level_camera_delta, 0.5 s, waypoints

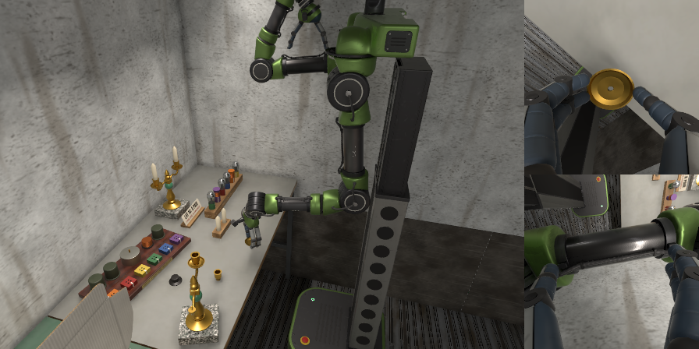R 183 239 1484, 0 100 0, -96 0 27, 126, tips 0 -75 146, 12 74 147, -12 74 147. L -51 945 1127, 0 100 0, -40 0 92, 51, tips 0 34 145, 12 -34 146, -12 -34 146. Base. Camera 1854, 0 49 87, 100 1 0

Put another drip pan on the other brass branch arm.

R500500500500500500500 L467431298499478500485t500495499i500504499m500504499 B500500500
